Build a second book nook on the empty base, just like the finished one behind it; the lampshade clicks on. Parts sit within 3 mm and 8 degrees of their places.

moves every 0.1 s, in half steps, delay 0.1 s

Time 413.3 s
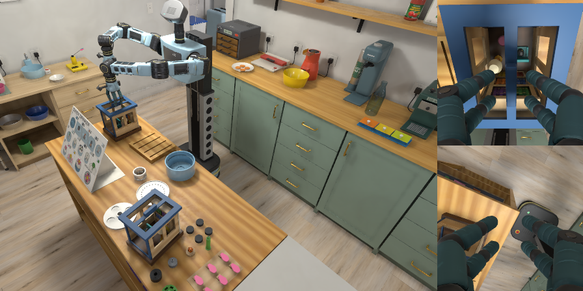C539 R333701687500600500539500592028t518478631i519522631m481522631r481478631e342653762 L353714623500600499430501572036t518526632i519474631m481474631r481527631e428655609

hold
L503494501
hold
hold
L522482504
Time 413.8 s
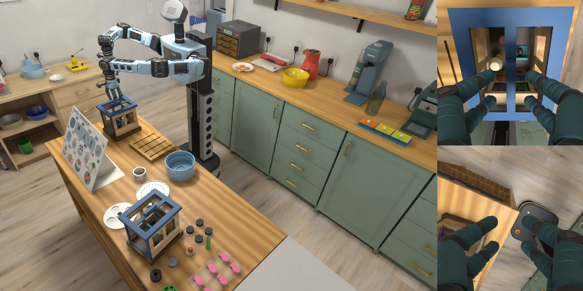C539 R333701687500600500539500592028t518478631i519522631m481522631r481478631e342653762 L353711623500600499430501572036t518526632i519474631m481474631r481527631e428653609

L546466510
L579444516
L608434520e573448440
L630430523
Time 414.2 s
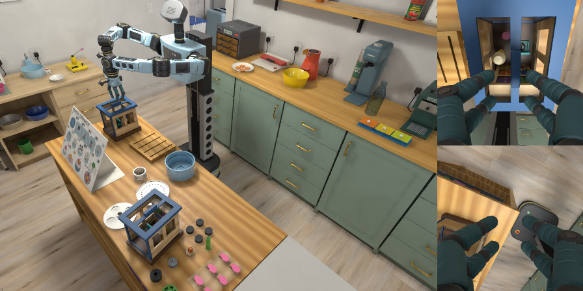C539 R333701687500600500539500592028t518478631i519522631m481522631r481478631e342653762 L358706625500600499430501572036t518526632i519474631m481474631r481527631e433650605

L634436522
L617450519
L589464514
L554478509
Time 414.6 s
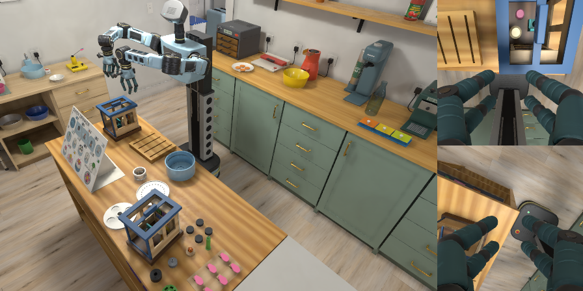C539 R334701687500600500539500592028t518478631i519522631m481522631r481478631e342653762 L378696628499600498430500572036t518526632i519474631m481474631r481527631e448642595

hold
hold
hold
hold
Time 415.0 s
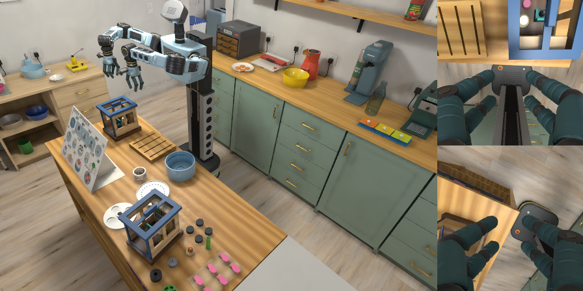C539 R333701687500600500539500592028t518478631i519522631m481522631r481478631e342653762 L385693629500600499430501572036t518526632i519474631m481474631r481527631e452641593

hold
hold
hold
hold
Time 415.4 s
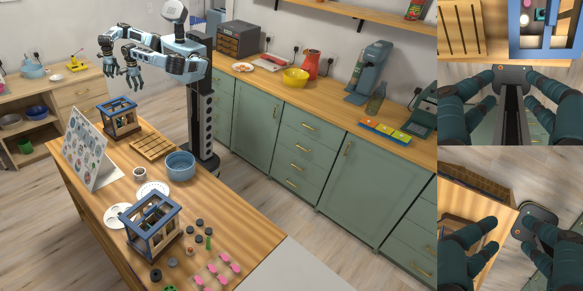C539 R333701687500600500539500592028t518478631i519522631m481522631r481478631e342653762 L385693629500600499430501572036t518526632i519474631m481474631r481527631e452641593

hold
hold
hold
hold
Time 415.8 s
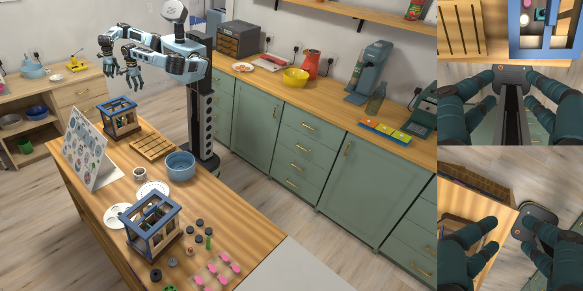C539 R333701687500600500539500592028t518478631i519522631m481522631r481478631e342653762 L385693629500600499430501572036t518526632i519474631m481474631r481527631e452641593

done
